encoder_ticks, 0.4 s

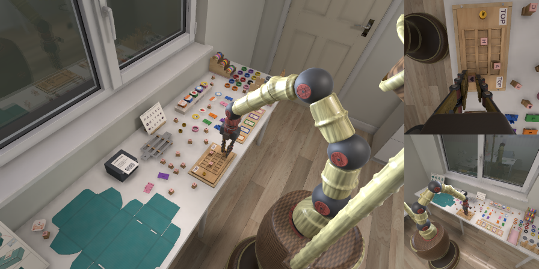R joints 1 13 31 99 0 37 -110, 552 -11 85, -1 0 -100, 95 32 -1, 17. Torso joints 123. Base. Camera 21 688 1085, 50 -48 -72, -64 -77 7
2063,2194,2404,3169,2049,2474,798,17,123,0,0,2048

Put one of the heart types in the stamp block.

2063,2212,2415,3164,2049,2450,798,12,123,0,0,2048
